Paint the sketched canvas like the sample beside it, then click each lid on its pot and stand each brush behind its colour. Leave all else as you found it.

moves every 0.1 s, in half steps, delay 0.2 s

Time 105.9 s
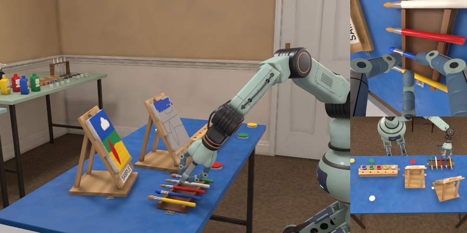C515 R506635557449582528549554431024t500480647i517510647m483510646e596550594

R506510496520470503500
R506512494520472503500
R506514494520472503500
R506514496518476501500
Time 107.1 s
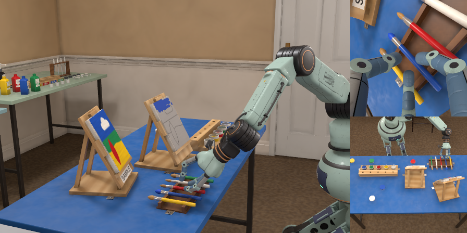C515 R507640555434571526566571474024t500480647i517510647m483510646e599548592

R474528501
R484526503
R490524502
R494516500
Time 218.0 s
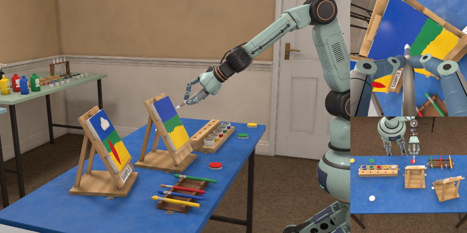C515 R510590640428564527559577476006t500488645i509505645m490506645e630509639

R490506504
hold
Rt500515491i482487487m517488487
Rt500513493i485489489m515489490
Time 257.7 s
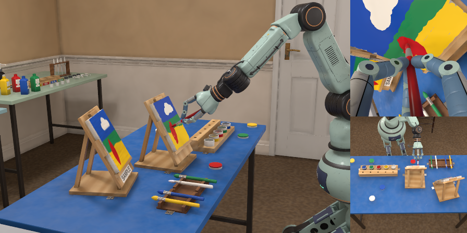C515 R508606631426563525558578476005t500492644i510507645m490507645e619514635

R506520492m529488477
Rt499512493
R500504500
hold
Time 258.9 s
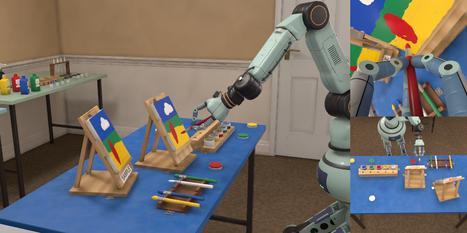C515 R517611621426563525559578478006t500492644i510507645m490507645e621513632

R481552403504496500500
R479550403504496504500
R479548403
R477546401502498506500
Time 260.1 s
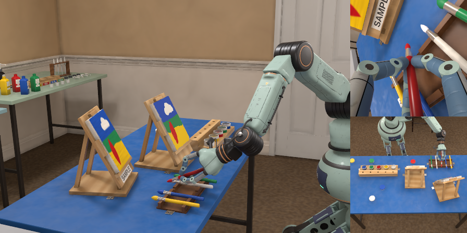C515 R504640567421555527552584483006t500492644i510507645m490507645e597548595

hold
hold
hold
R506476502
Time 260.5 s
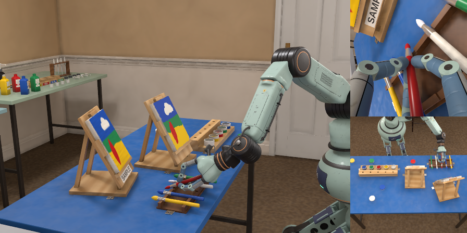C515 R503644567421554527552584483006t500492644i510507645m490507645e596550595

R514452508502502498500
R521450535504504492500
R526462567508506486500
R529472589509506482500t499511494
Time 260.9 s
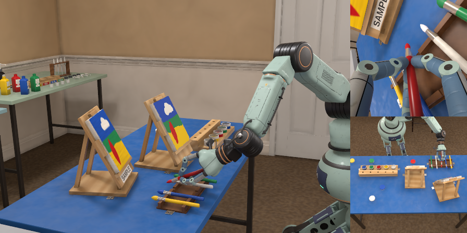C515 R505638568421555528552583483006t500491644i510507645m490507645e598546596

R531474597509508480500
R534474601507510480500
R533476599505510480500
R533476599505510480500
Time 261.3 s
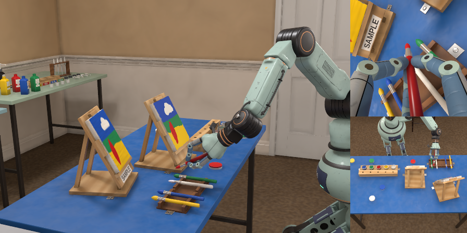C515 R513631590432564536563576485006t500491644i510507645m490507645e603531609

R536476601503512480500
R536478601501512480500
R535478599501512480500
R535478599499512482500
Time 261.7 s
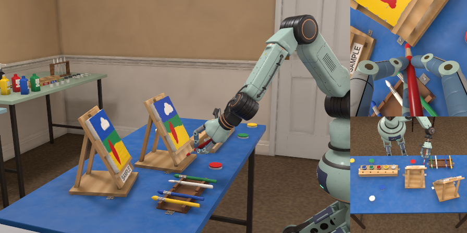C515 R520627609443571541571568482006t500491644i510507645m490507645e608524618

R537480599497512484500
R538482601497514484500
R535482601495514484500
R536484601495514484500
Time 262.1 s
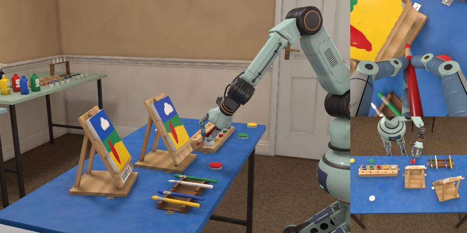C515 R528623631456578544578558475006t500491644i510507645m490507645e614517629

R536486601494516486500
R536488603492516488500
R533490601492516490500
R534492601492516490500
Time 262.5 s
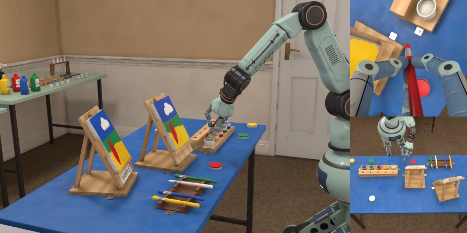C515 R536620653469585544580548463006t500491644i510507645m490507645e621513637

R530496601490516490500
R530500605490516492500
R528504607490516494500
R526506605490516498500
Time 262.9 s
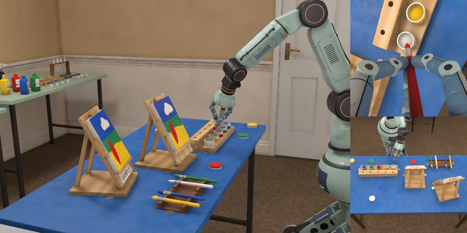C515 R545619678481590539577538449006t500491644i510507645m490507645e626511645

R522512603490514498500t499511494
R519518599490512500500
R515524592492510500500
R510536560496506500500
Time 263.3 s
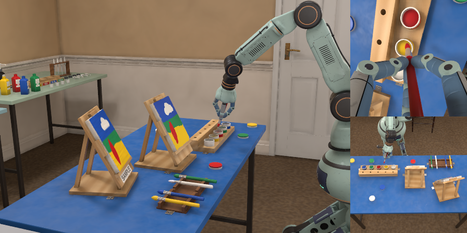C515 R549621697486593534572533439006t500491644i510507645m490507645e624512650

R501546530
R498540512t499511494i472490480m531488475
R498528506
R498514502t499511494
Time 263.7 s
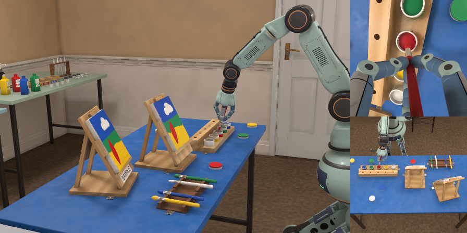C515 R551629709487594531570531436006t500491644i510507645m490507645e619515656

R500504500t499510494
Rt499510495m530488476
hold
R500496500
R502474496t499511494m531488475
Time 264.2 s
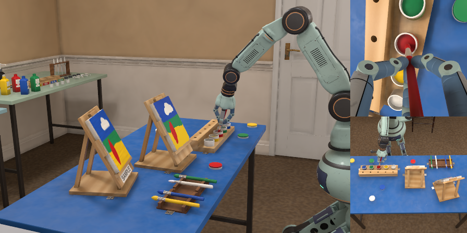C515 R550631709487594531570531436006t500491644i510507645m490507645e617517657

R501454484502500502500
R498452456506496502500
R492462430512492502500t499510494
R485476410516490505500t499510494
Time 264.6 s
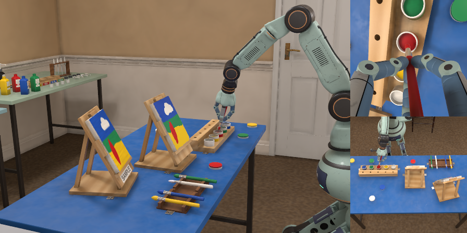C515 R551626708486594532570532436006t500491644i510507645m490507645e620515655

R479482401516488509500t499510494
R474486397514484514500t499510494
R471490399513484516500t499510495
R469494401509482516500
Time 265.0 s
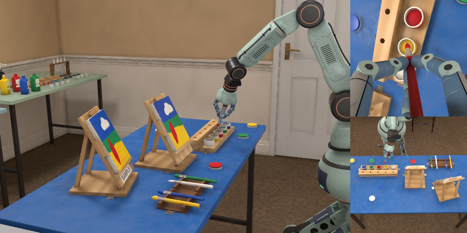C515 R548620690480589541573542445006t500491644i510507645m490507645e626511647

R467496401505482518500
R467494401503482518500
R467494401501482518500
R466496399497480518500
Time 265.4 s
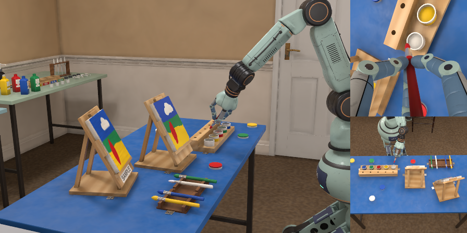C515 R540618668464582544573554459006t500491644i510507645m490507645e628509642

R468496399495480518500
R471494403495482518500
R471494401495482516500
R471494403493482516500
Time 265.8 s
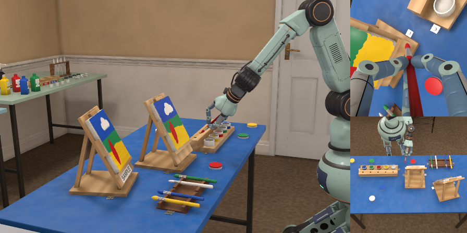C515 R533616646447576537570564468006t500491644i510507645m490507645e628510638

R471494411491484516500
R464504443492488510500
R455514476494492506500
R452524500
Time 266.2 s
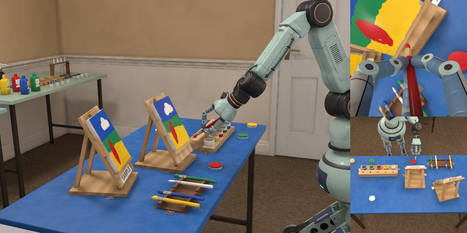C515 R526615625434571527565571473006t500491644i510507645m490507645e625511634

R454524514
R465518515
R478512511
R490506504
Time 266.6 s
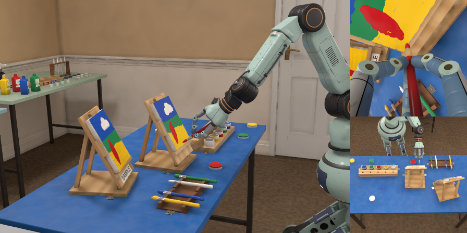C515 R516619623432570523565572474006t500491644i510507645m490507645e617515632

hold
hold
hold
R498494506
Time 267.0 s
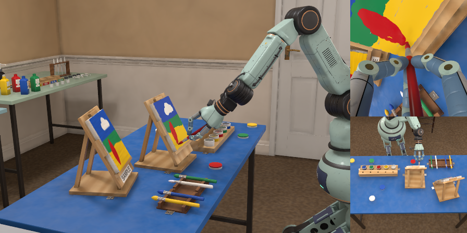C515 R513621624432569523564572474006t500491644i510507645m490507645e614517632

R496486512
R497480516
R495480518
R495480518
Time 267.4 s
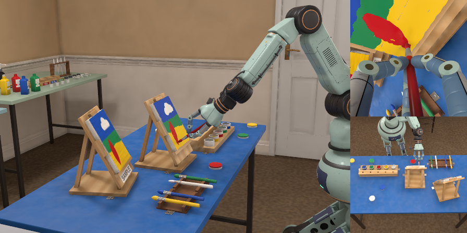C515 R513619626432569522564572474006t500491644i510507645m490507645e615516633

R494482512
R494488500
R494496490
R493500482t499510495i472490481
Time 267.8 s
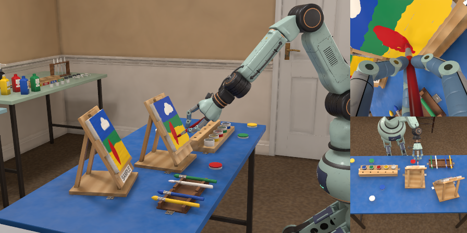C515 R511615629432569522564572474006t500491644i510507645m490507645e617515634

R493500480t499510495
R492494488t499510495
R490484498t499510495
R490480504t499510495
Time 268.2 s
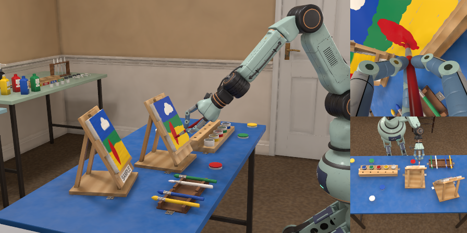C515 R510614625432569523564572474006t500491644i510507645m490507645e616516633

R494478504t499510495
R514478496t499510495
R533478485t499510495
R537490465502498500500t499510495
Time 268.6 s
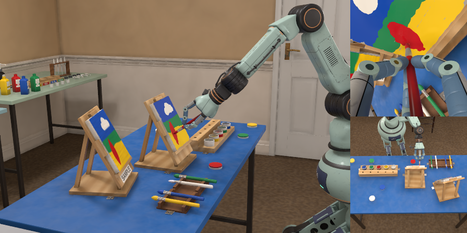C515 R509610626432569523564572474006t500491645i510507645m490507645e617515634

R528508445504496500500t499510495
R511532426506496498500t499510495
R497548412506496498500t499510495
R491554406506498502500t499510495
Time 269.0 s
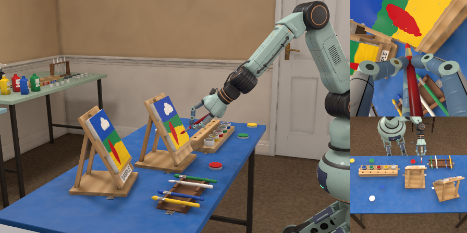C515 R516611614431569523565572477006t500491645i510507645m490507645e620514630

R487554406506498504500t499510495
R485554404506498506500t499510495
R481554405504498510500t499510495
R479552405502498512500t499510495
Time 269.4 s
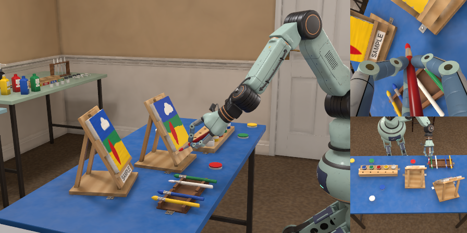C515 R513621597430567525565574481006t500491645i510507645m490507645e611521621

R477550405502498514500t499510495
R477544411501500516500t499510495
R477542421499500516500t499510495
R480540447498500512500t499510495
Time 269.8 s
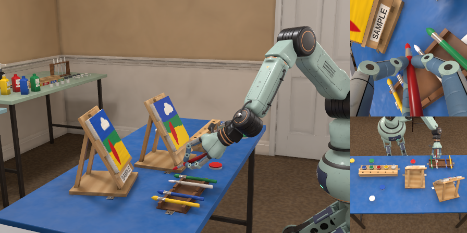C515 R508632576425560527558580484006t500491645i510507645m490507645e603534606

R485538472t499510495
R488536494t499510495
R492534502500500502500t499510495i472491481
R496522502t499510495
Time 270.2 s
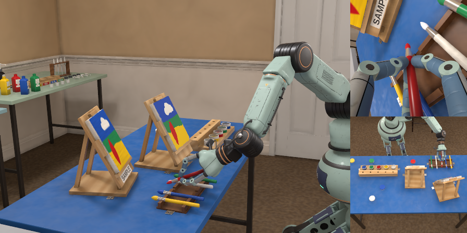C515 R504641566421555527552584483006t500492645i510507645m490507645e597547596

Rt499510494
Rt499504498i478495487m525491482
Rt499503498i479495488m524492484
Rt499502499i482496491m521493487
R498504500498500496500t499501499i487497494m515495491
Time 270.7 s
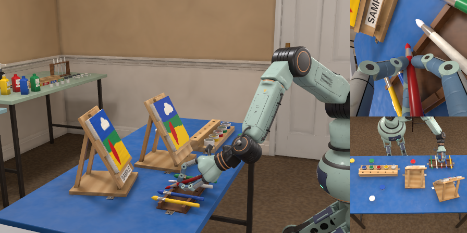C515 R503644567420554527551584483006t500491645i510507645m490507645e596549595

R498506500498500494500t499500500i491498496m511496494
R498506502498502492500t499499501i493498497m508497496
R500506500496502490500t500499501i495499498m506498497
R500504500496502490500t500499500i497499498m505499497
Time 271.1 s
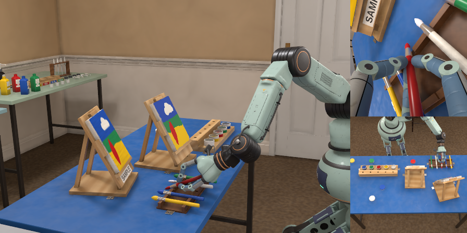C515 R503645567422556526553583482007t500490645i510507646m490507645e596549595

R500504500498504490500i498500499m504500499
R500506500498504490500
R500506500496502490500m503499499
R498504500496502492500i498499499
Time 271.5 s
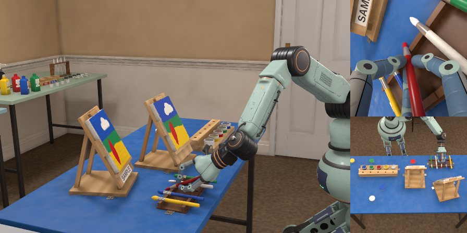C515 R503646567426562527558578479009t500487646i511507646m490506645e595549596

R498504500498502492500i499499500m502499499
R500506500498502490500m501500500
R500506500496502492500t500499500i501501500m499501500
R498504500498502496500t500497500i502501499m497502500
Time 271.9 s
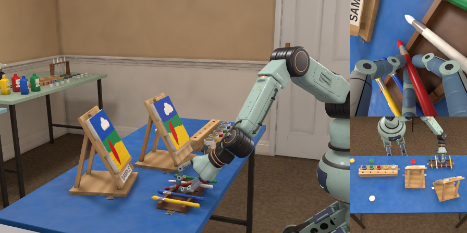C515 R503647567431567526563574476010t500487646i512508646m490507646e595550596

Rt500494500i504502499m495502500
R500500500t500490501i507504500m492504500
Rt500493501i506503501
hold
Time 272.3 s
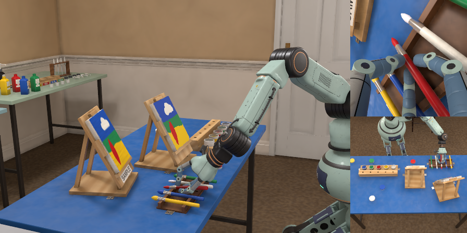C515 R503648567434570526565571474018t500483646i515509646m486509646e594550597

hold
R500500500m497500501
R500498500
R500484500m497501501
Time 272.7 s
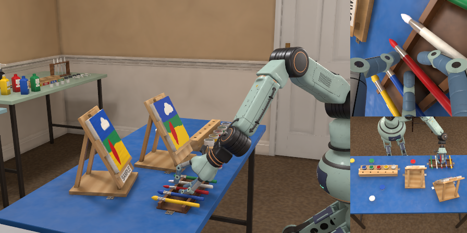C515 R503648567434570526565571474028t500478647i519512647m482511646e594550597

R500470500m497501501
R504464500m499500500
R506464504500502498500t500494500i505502500m496503500
R511472526498508490500t500482500i515508500m486509500
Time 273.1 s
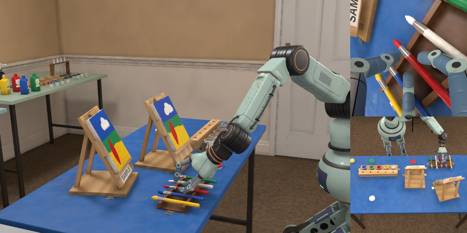C515 R503645567434570526565571474030t500478647i520512647m480512647e595548597

R518480553493514482500t500481500i516509500m485509500
R525482577491518478500
R529482587489522474500
R531486589487524472500t500499500
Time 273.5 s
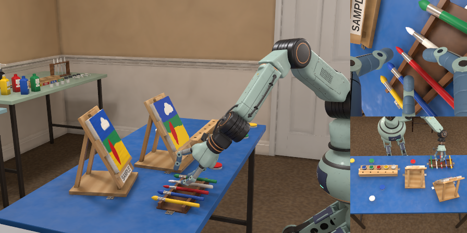C515 R507638574442577528569564467060t500461647i532519647m468519647e598540604

R533490587485524474500
R535494587485524474500
R537496585483524475500
R537498583481524475500
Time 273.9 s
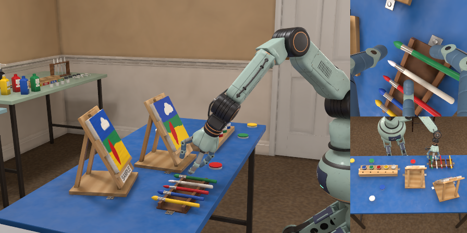C515 R513636591460587528573549452068t500458647i536521647m464521647e599533613

R539500581481524477500
R541502581479524479500
R543504577479524481500
R545506573479524483500
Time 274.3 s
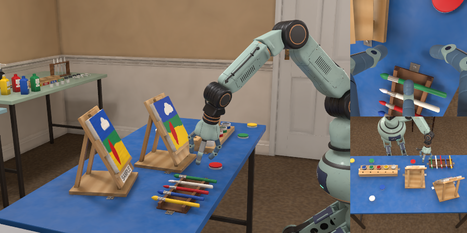C515 R523636611482597519568526432068t500458647i536521647m464521647e602527627

R542508569479524483500
R536506557482522487500
R530504543486518490500
R517504523
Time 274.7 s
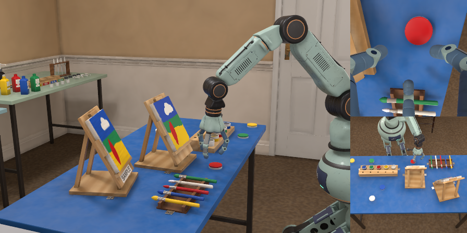C515 R532637624495600507559508419068t500458647i536521647m464521647e604524634

R504502508498502498500
hold
R500500500
R502504500
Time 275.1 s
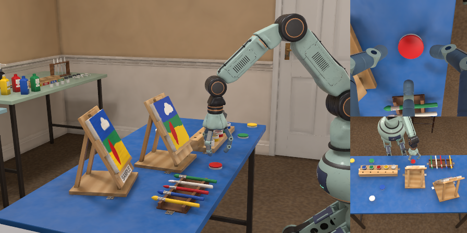C515 R536638630499600500552500415068t500458647i536521647m464521647e605523638

R502526498
R504548496
R504554496
R502546498
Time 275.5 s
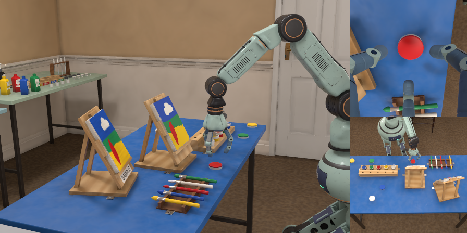C515 R536640630500600500552500415068t500458647i536521647m464521647e604524638

R502538500
R500530500
R500518500
hold
